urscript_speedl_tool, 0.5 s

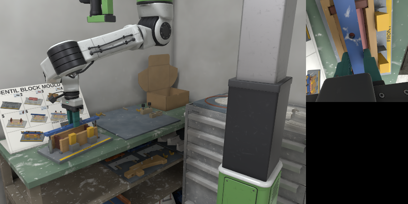R -365 400 1070, 0 100 0, 80 0 -60, 25. Base. Camera 515, 0 27 96, 100 0 0

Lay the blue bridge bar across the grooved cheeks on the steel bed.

speedl(in_tool([0.000, 0.000, 0.010, 0.00, 0.00, 0.01]), a=5)
rq_move(255)
set_base([0.000, 0.000, 0.000])
